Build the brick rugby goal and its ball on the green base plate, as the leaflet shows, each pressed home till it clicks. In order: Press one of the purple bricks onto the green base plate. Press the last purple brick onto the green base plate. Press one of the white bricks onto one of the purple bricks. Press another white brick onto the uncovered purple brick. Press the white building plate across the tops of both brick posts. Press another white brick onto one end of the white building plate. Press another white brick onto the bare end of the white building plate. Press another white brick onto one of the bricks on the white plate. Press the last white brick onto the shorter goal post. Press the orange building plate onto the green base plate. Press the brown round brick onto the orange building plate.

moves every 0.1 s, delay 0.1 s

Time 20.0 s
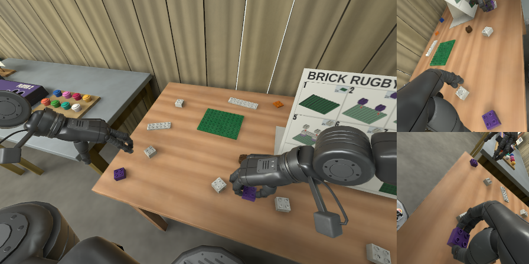C550 R523608292500600500406500533026t515528624i524569625m506569625r490543556l478542551e608528250 L427597319500600500405500468096t515512623i524395624m506394625r490460569l479462562e367537248

R500500507500501500500 L500502499t500489501i500515501m500512500
R500500511500504500500 L499503498t500485501i500512500m500512500
R500500514500508500500 L498504498t500487501i500510500m500512500
R500500518500513500500 L498505498t500488500i500511500m500512500
R499501522500517500500 L498505497t500488500i500511500m500512500
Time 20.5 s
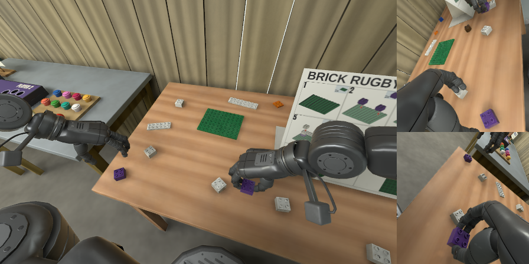C550 R523608297500600500408501540026t515528624i524569625m506569625r490543556l478542551e606528251 L427599319500600500405500468070t515496625i524412626m506409625r490460566l478461560e367537247

R499501525501520500500e473471512 L498506497t500498500i500499500m500501500
R499500527501521500500e471474513 L498507497t501486499i499505499m500506499r500500498l500500499
R499500528500521500500t503523493e480488512 L498508497t500499500i500502500m500503500r499500500l501500500
R499500530500521501500 L497508497t500497500m500505500
R499501530501521501500 L498508497t500493499i500504500m500504500
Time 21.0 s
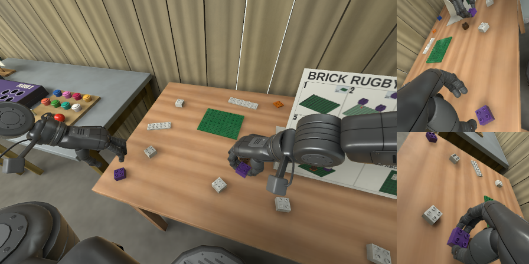C550 R523609311501600499428501569026t516528624i524569625m506569625r490543556l478542551e596518257 L425603317500600500405500468048t515484624i523421625m506419625r490460565l479461559e367537246

R499501529501521500500e496517513 L498508497t499500500i501500500m500501500r500500501
R499501530500521500500t502521493i499489497m500490497e501528513 L498507497500499500500t500501500i500499500
R499501530500521500500m500491497e498531515 L498507497i500498500
R499501529500521500500t502520493i499490497e490519515 L499506498
R499500529501521500500 L499506498
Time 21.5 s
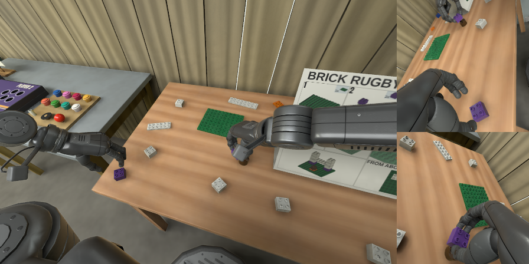C550 R522610328500600499460501592026t516528624i524569625m507569625r490543556l478542551e592529265 L424608316500600500406500467049t515485624i524421625m506421625r490460566l479461560e367538245

R499501529501521500500 L499505499
R498501529501521500500t502523492i498488497m499489496 L500504499
R499501529500521500500t502526491i498487497m499488496 L501503499
R499501529500521500500 L501503499
R499501528501520500500
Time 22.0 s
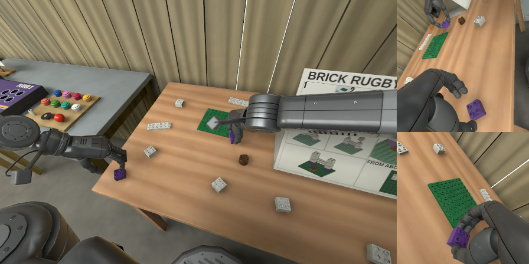C550 R521611343500600499497501600026t516528624i523569625m506569625r490543556l478542551e581533273 L424610316500600500406500467049t515485624i524421625m506421625r490460566l479461560e367538245

R499502528501520500500t502525491e479522514
R499503525501520500500t502524492e480530514
R499505522500520500500t502523492m500489496e480534512
R500506518500518500500t502522493i499488497e480530510
R500508513500514500500m500490497e483528507
